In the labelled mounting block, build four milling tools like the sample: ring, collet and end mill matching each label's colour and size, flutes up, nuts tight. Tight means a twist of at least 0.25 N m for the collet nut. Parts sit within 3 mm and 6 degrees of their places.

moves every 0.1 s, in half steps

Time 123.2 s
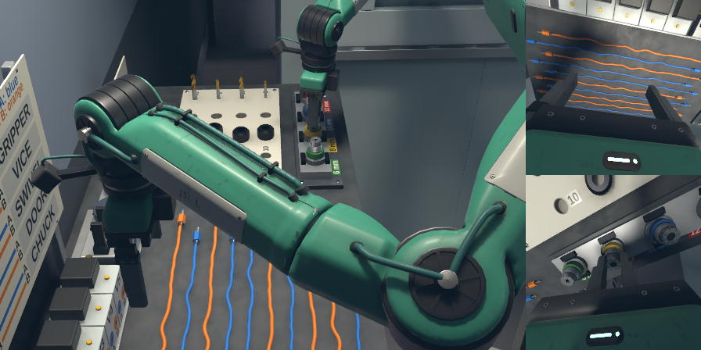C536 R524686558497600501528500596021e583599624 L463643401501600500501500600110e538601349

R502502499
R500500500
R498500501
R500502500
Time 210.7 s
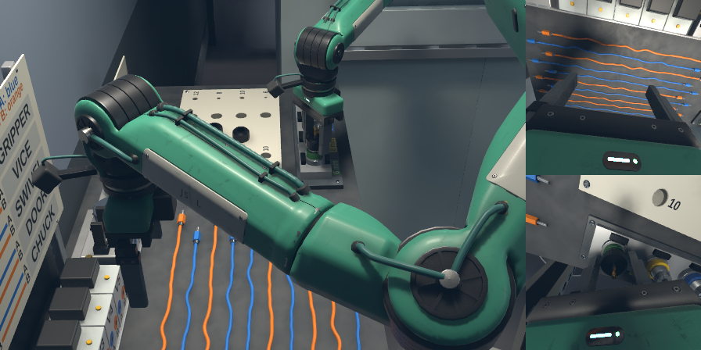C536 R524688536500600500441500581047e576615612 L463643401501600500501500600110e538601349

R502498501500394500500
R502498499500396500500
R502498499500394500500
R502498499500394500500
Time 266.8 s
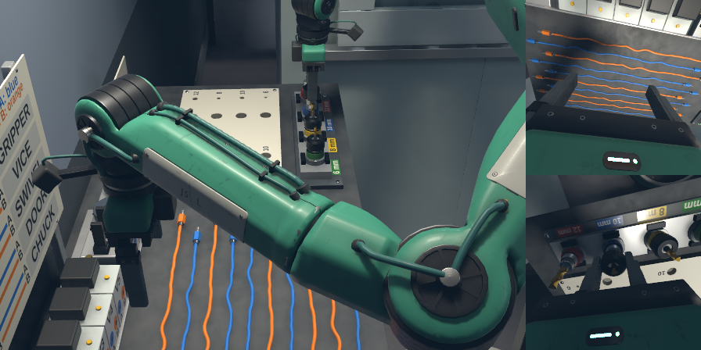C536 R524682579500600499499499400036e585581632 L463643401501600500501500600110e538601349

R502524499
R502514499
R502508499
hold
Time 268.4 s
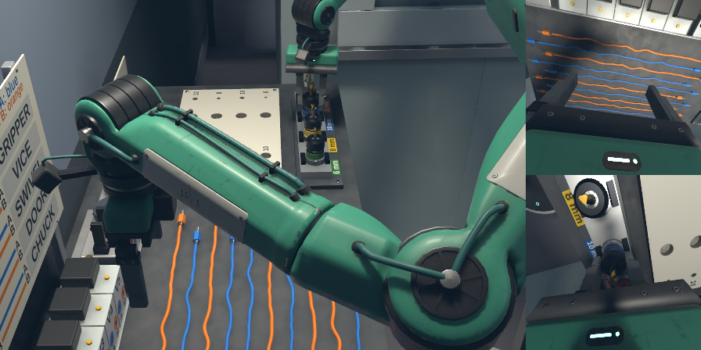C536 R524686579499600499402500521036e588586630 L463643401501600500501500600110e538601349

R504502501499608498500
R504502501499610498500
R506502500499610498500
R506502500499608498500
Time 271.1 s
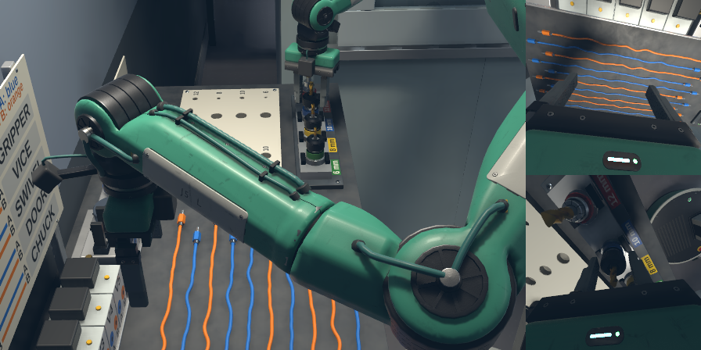C536 R524686579500600499592500461047e600602624 L463643401501600500501500600110e538601349

R502500499500464500500
R503502497500420500500
R503502497501394502500
R502500499501390502500
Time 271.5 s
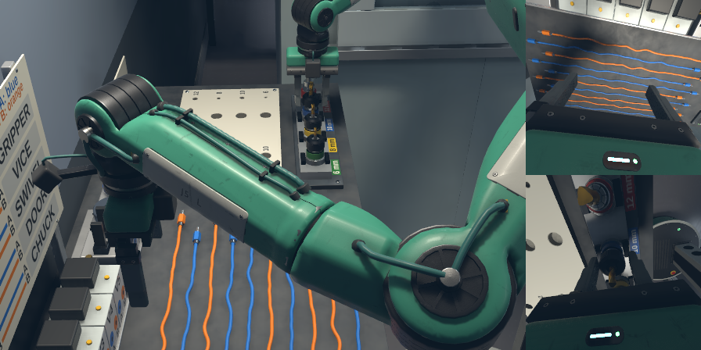C536 R524687579500600499600500508047e598599626 L463643401501600500501500600110e538601349

R502498499501390502500
R502498499500388500500
R504498499500388500500
R504498499501388502500
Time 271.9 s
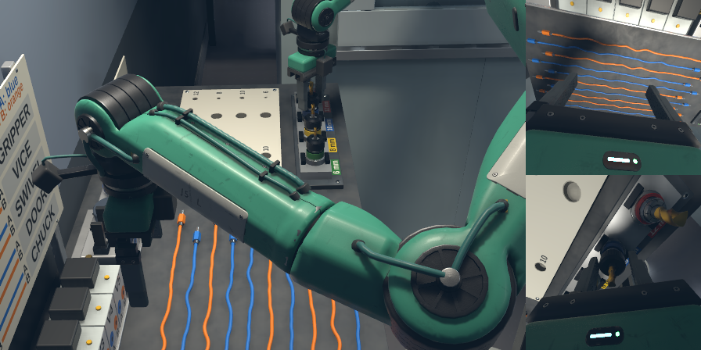C536 R524687579500600499562500578047e594594628 L463643401501600500501500600110e538601349

R502498499501388502500
R502498499500388500500
R502498499500388500500
R502498499501388502500
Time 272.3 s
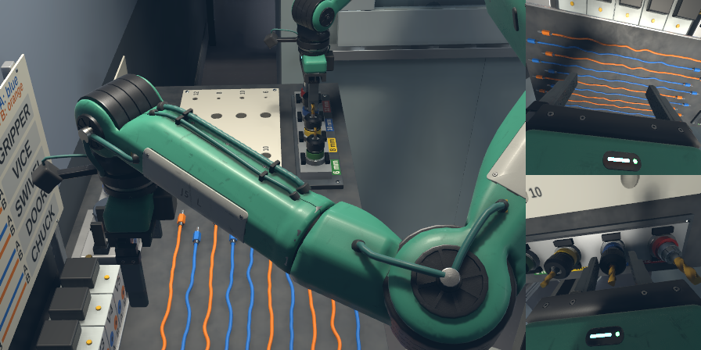C536 R524687579500600499484501599047e591591629 L463643401501600500501500600110e538601349

R502498499501390502500
R504498499500388500500
R501498498500388500500
R499498498501388502500
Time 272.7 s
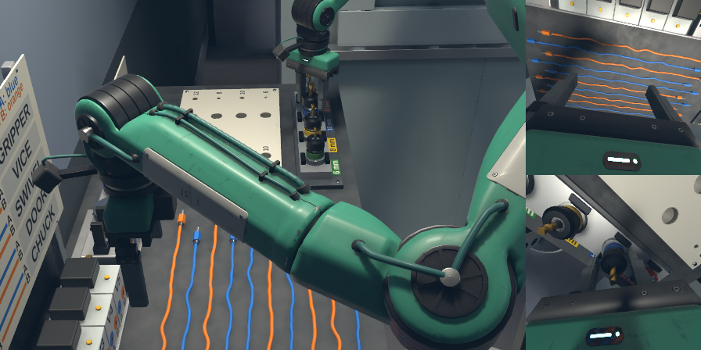C536 R524687579501600499418501557047e589588630 L463643401501600500501500600110e538601349

R502498499501388502500
R504498499501388502500
R502498499501388502500
R502498499501388502500
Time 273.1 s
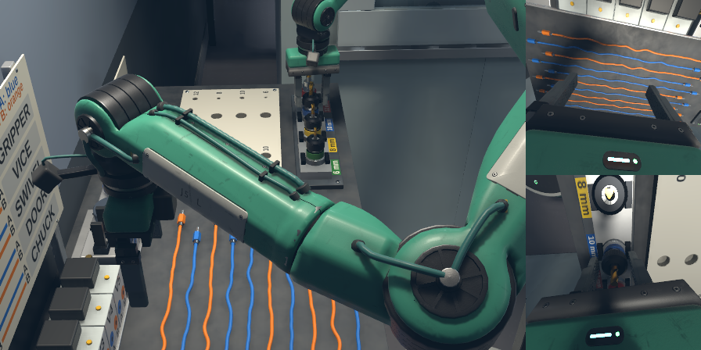C536 R524687579500600499402500478047e587586630 L463643401501600500501500600110e538601349

R502498499501386502500
R504498499500386500500
R502498499500390500500
R502498499501388502500
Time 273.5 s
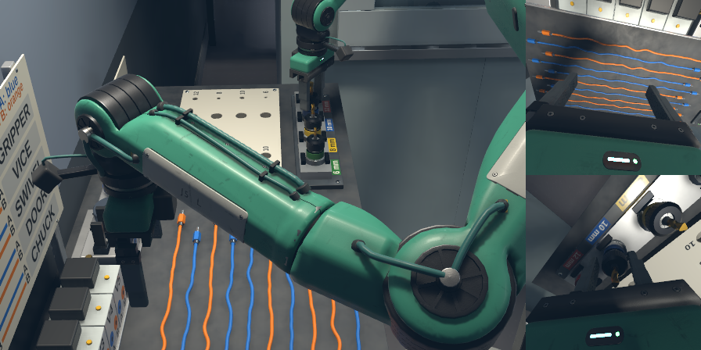C536 R524687579501600499450500413047e586584631 L463643401501600500501500600110e538601349

R502498499501388502500
R501498498501390502500
R502498499500426500500
R502498499500470500500
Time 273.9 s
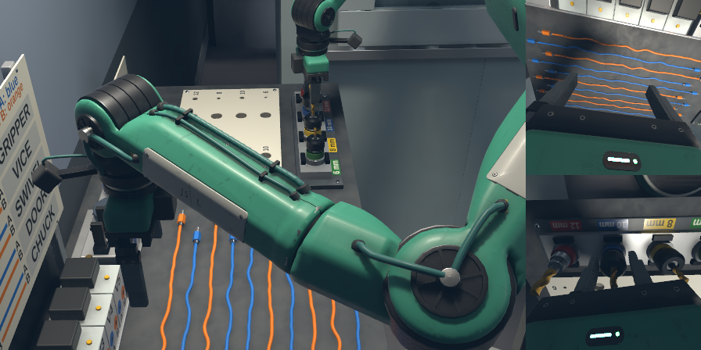C536 R524687579501600499520499402047e584583631 L463643401501600500501500600110e538601349

hold
hold
R502498499500500500478
hold
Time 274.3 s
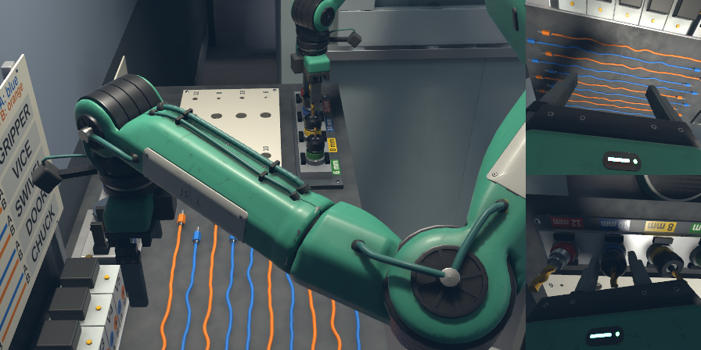C536 R524687579501600499522499403037e584583631 L463643401501600500501500600110e538601349

hold
hold
R502498499500518500500
R502498499500560500500
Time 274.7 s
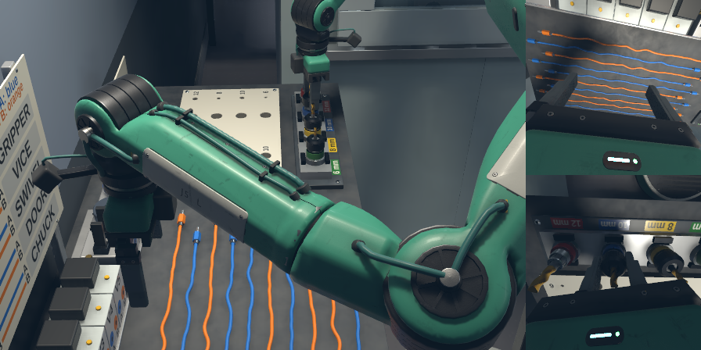C536 R524687579501600499518499402037e584583631 L463643401501600500501500600110e538601349

R502498499500596500500
R502498499500612500500
R502498499500612500500e499508496
R502498499501614498500
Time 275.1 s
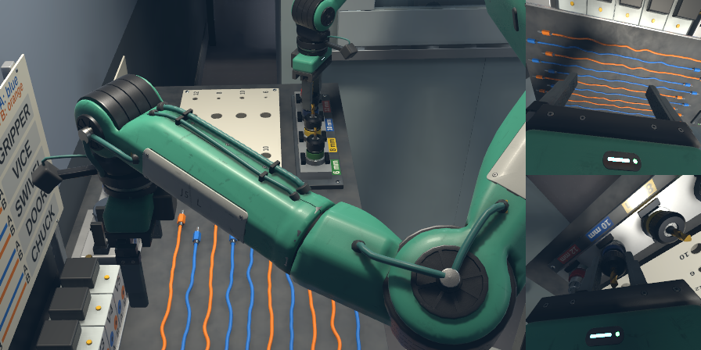C536 R524687579500600499446499416037e586584631 L463643401501600500501500600110e538601349

R502498499501616498500
R502498501500614500500
R504498501500614500500
R504498501501614498500
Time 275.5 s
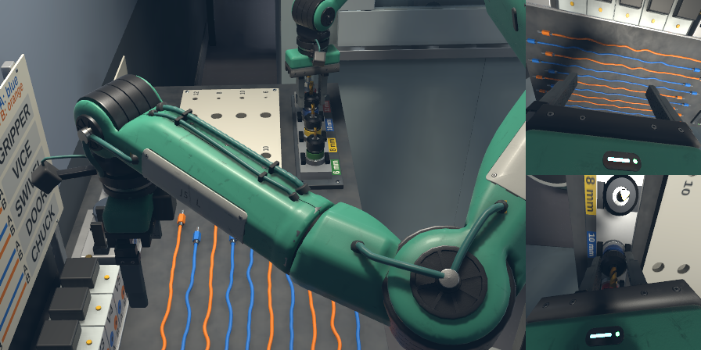C536 R524687579499600498401499484037e587586630 L462643401501600500501500600110e538601349

R504498501501614498500
R504498501499614498500
R504498501499614498500
R506498500499614496500
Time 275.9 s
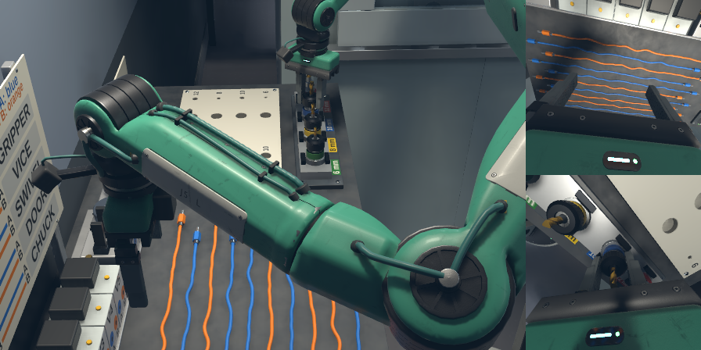C536 R523687579499600499422500562037e589588630 L462643401501600500501500600110e538601349

R506498500499614496500
R506500500501614498500
R506500498501614498500
R506498498499614498500e505514494
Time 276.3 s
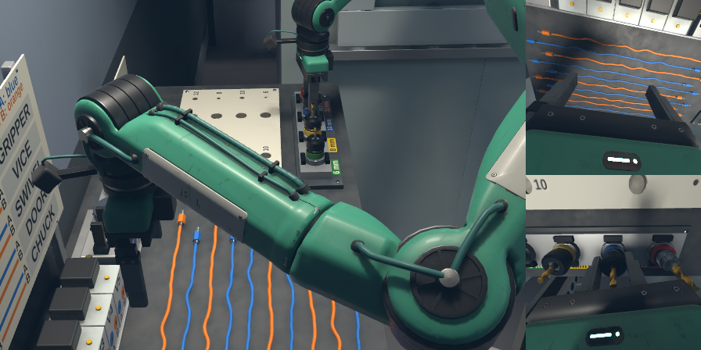C536 R523687579499600500493500600037e592591629 L463643401501600500501500600110e538601349

R506498498498616499500
R506498498498612499500
R506498498499614498500
R505498496499614498500
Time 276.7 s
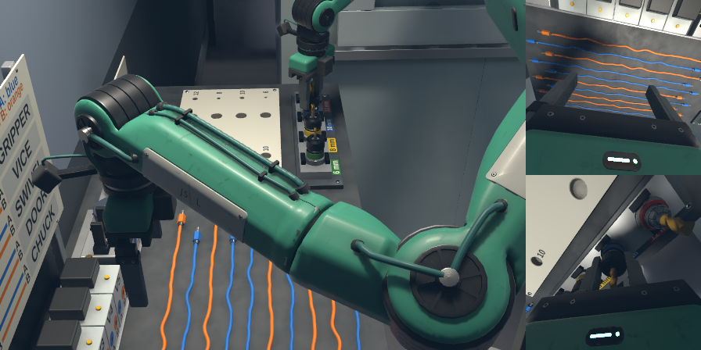C536 R524687579499600500570501571037e594594628 L463643401501600500501500600110e538601349

R505498496499614498500
R505498496498614499500
R505498496498614499500
R503498497499614498500
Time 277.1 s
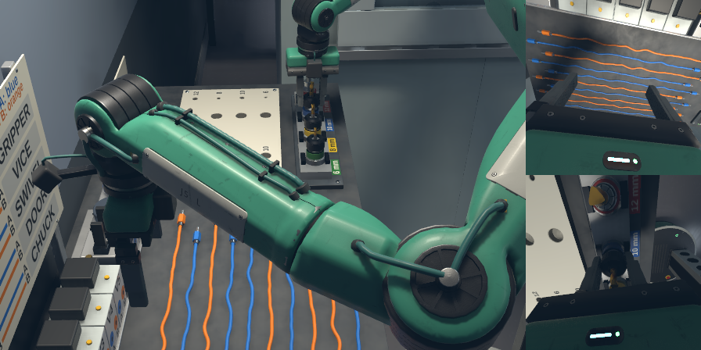C536 R524687579500600500600500496037e598599625 L463643401501600500501500600110e538601349

R503498497499596498500
R503498497500556500500
hold
hold
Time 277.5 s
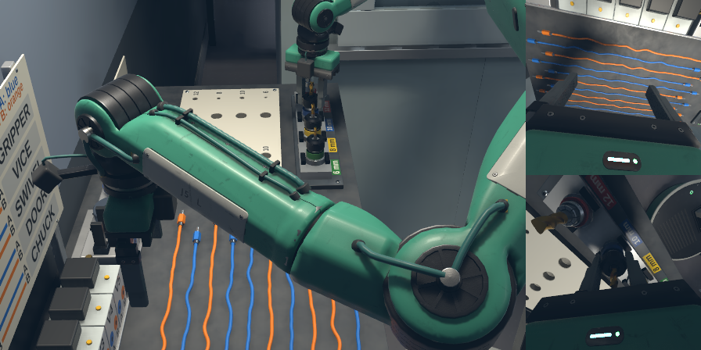C536 R524687579500600500588500453037e601603623 L463643401501600500501500600110e538601349

R503498497500500500510
hold
hold
R502498499
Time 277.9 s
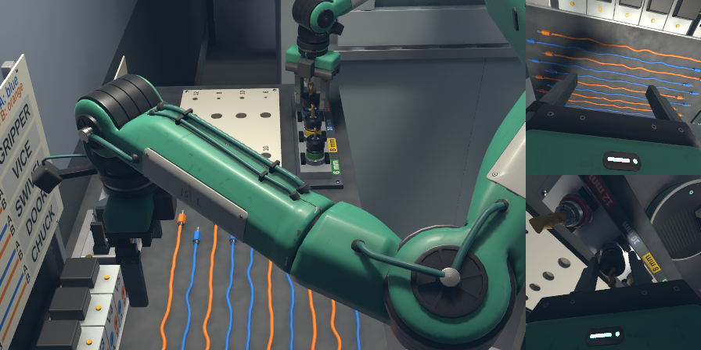C536 R524687579500600500588500453047e601604623 L463643401501600500501500600110e538601349

R500498500498496501500
R500498500500462500500e486486508
R502498499500418500500
R502498499500394500500
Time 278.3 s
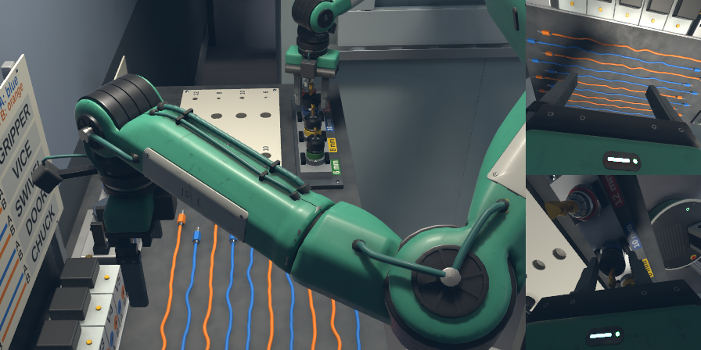C536 R524687579500600500598500481047e599601625 L463643401501600500501500600110e538601349

R502498499501388502500
R502498501501386502500
R504498499500386500500
R502498499500388500500
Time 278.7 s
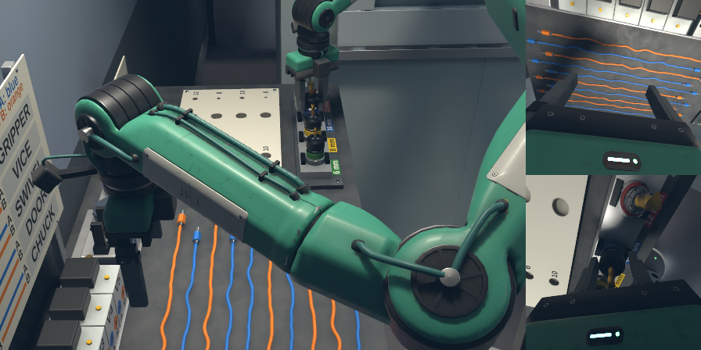C536 R524687579500600500581500559047e595595627 L463643401501600500501500600110e538601349

R501498498500386500500
R502498499501388502500
R502498499501386502500
R502498499500386500500
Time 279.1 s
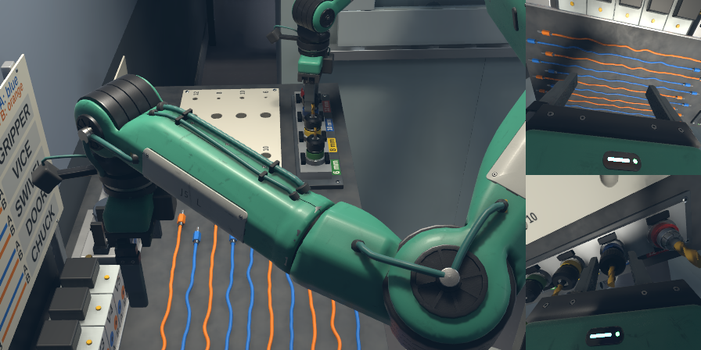C536 R524687579500600499511501599047e592592629 L463643401501600500501500600110e538601349

R502498499500386500500
R502498499501386502500
R504498499501386502500
R504498499500386500500
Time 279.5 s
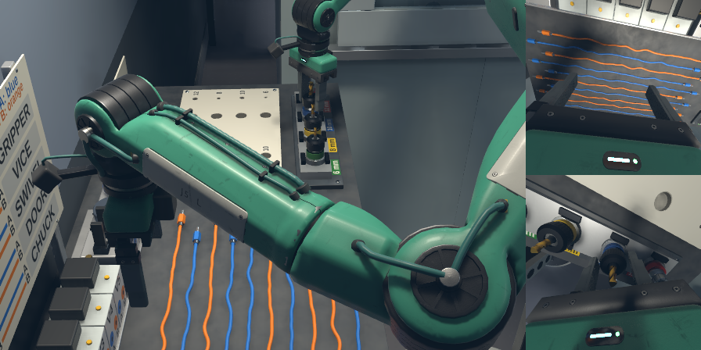C536 R524687579500600499434501575047e590589630 L463643401501600500501500600110e538601349

R501498498500386500500
R500498500501386502500
R502498499501386502500
R502498499501388502500
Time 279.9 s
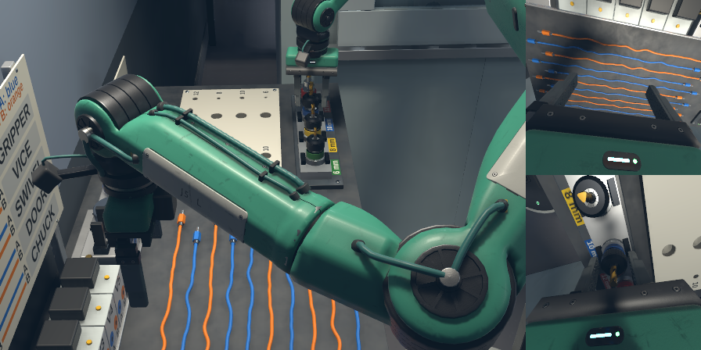C536 R524687579500600499400500501047e588587630 L463643401501600500501500600110e538601349

R504498499501386502500
R502496499501386502500
R502498499501386502500
R502498499500388500500
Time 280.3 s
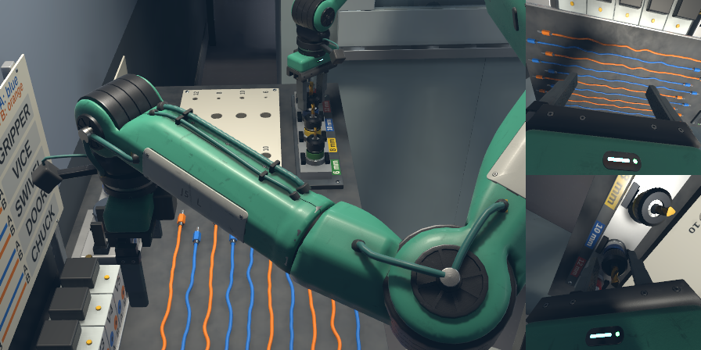C536 R524687579500600499432499427047e586585631 L463643401501600500501500600110e538601349

R502498499500386500500
R501498498501388502500
R502498499501390502500
R502498499501424502500
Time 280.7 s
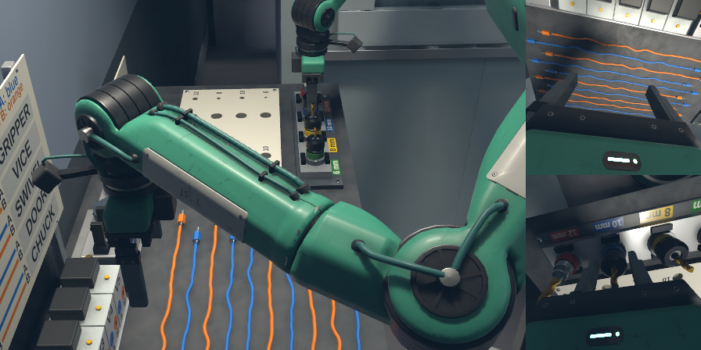C536 R524687579500600499507499400047e584583631 L463643401501600500501500600110e538601349

R502498499500466500500
hold
hold
R502498499500502500478
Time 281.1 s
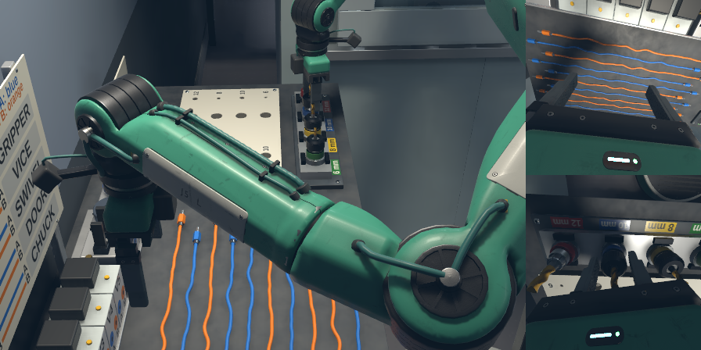C536 R524687579501600499522499403047e584583631 L463643401501600500501500600110e538601349

hold
hold
hold
R502498499501502502500
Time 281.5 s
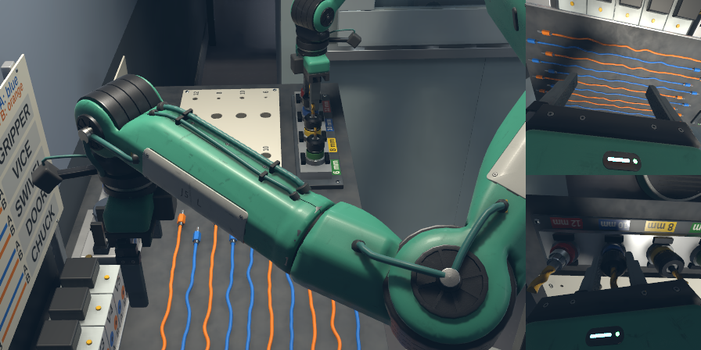C536 R524687579501600499522499402037e584583631 L463643401501600500501500600110e538601349

R502498499500536500500
R502498499500582500500
R502498499500608500500
R502498499500614500500
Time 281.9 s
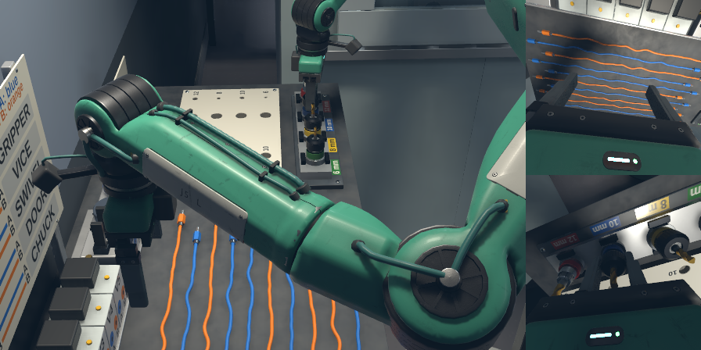C536 R524687579500600499473499404037e585584631 L463643401501600500501500600110e538601349

R502498499499614498500e501508498
R502498499501612498500
R502498499501614498500
R502498501502614499500
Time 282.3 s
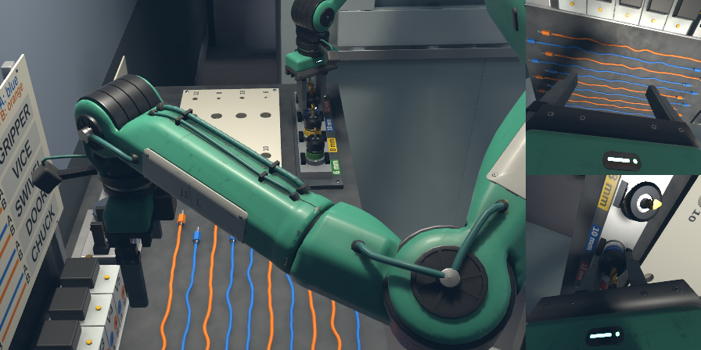C536 R524687579500600499411500455037e586585630 L463643401501600500501500600110e538601349

R504498501500614500500
R504498501499614498500
R504498501499614498500
R504500501501614498500
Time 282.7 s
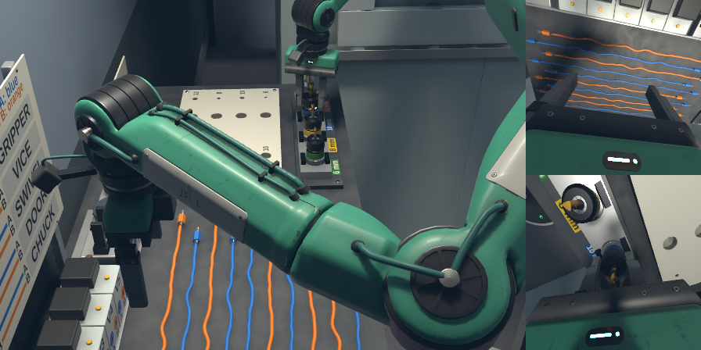C536 R524687579499600499407500536037e589587630 L462643401501600500501500600110e538601349

R506500500501614498500
R506500500499614496500
R506500500499614496500e505512496
R506500500499614496500
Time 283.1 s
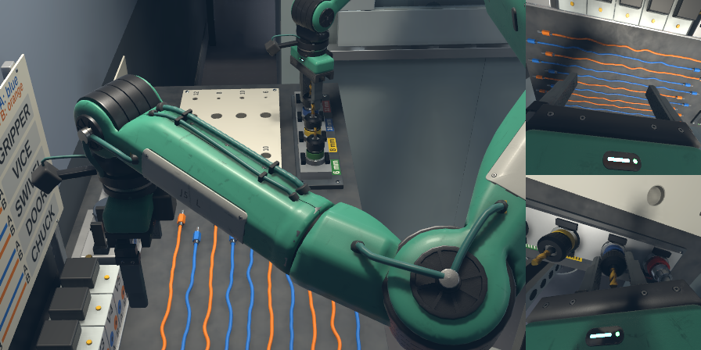C536 R523687579499600499464501593037e590590629 L462643401501600500501500600110e538601349

R508500500499612498500
R508500498499614498500
R508500498499614496500
R506500498499614496500
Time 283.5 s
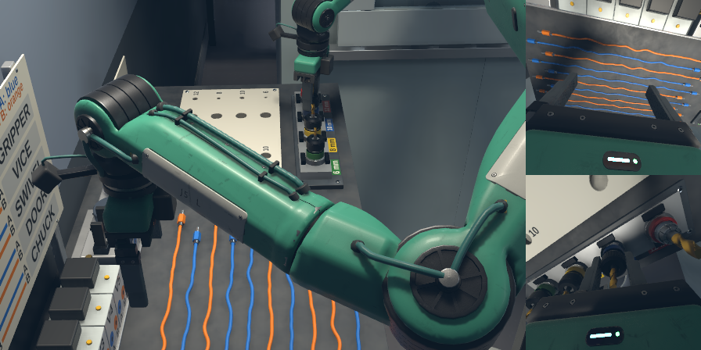C536 R523687579499600500545501589037e593593628 L463643401501600500501500600110e538601349

R506498498499612498500
R505498496499614498500
R505498496498614499500
R505498496498610499500e513524488
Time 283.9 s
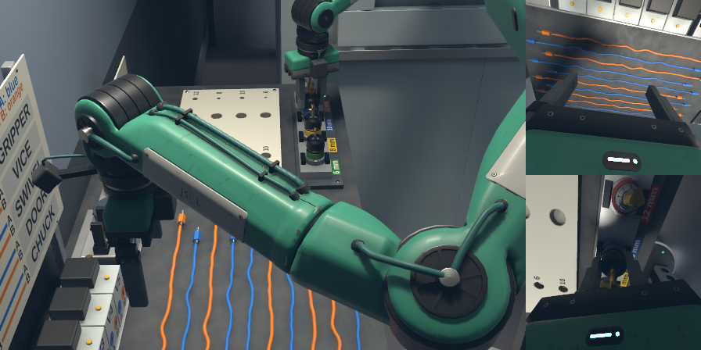C536 R524688579500600500596500527037e597598626 L463643401501600500501500600110e538601349

R505498496499576498500
R503498497500532500500
hold
R503498497
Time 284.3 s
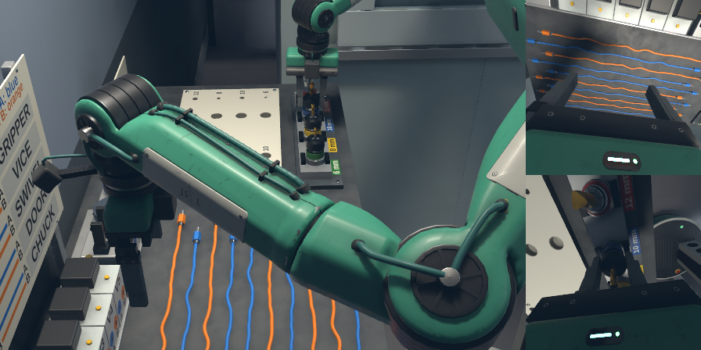C536 R524688579500600500600500493037e598599625 L463643401501600500501500600110e538601349

R503498497500500500510
hold
hold
hold
